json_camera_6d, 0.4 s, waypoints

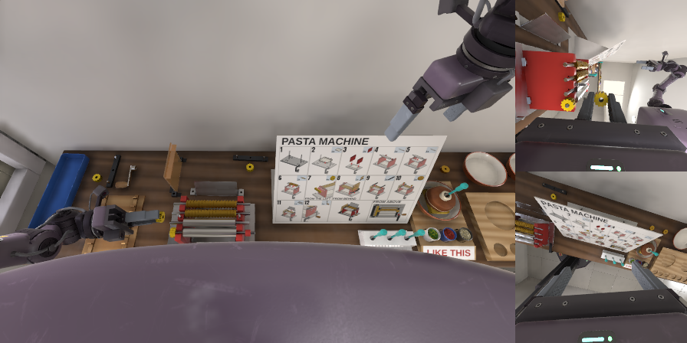R 277 -82 412, 0 45 89, 94 -31 16, 110. L -250 112 610, 99 -10 10, 5 -43 -90, 24. Base. Head 0 63. Camera 768, 0 -45 -89
{"right": {"position": [0.277, -0.082, 0.412], "rotation": [-0.343, -0.837, 0.426, 0.939, -0.306, 0.157], "gripper": 0.110}, "left": {"position": [-0.250, 0.112, 0.610], "rotation": [-0.135, -0.899, 0.418, 0.047, -0.427, -0.903], "gripper": 0.024}, "base": [0.000, 0.000, 0.000], "head": [-0.001, 1.099]}

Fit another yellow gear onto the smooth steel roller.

{"right": {"position": [0.277, -0.082, 0.412], "rotation": [-0.343, -0.837, 0.426, 0.939, -0.305, 0.157], "gripper": 0.110}, "left": {"position": [-0.279, 0.139, 0.668], "rotation": [-0.168, -0.879, 0.447, -0.002, -0.453, -0.891], "gripper": 0.000}, "base": [0.000, 0.000, 0.000], "head": [-0.001, 1.098]}
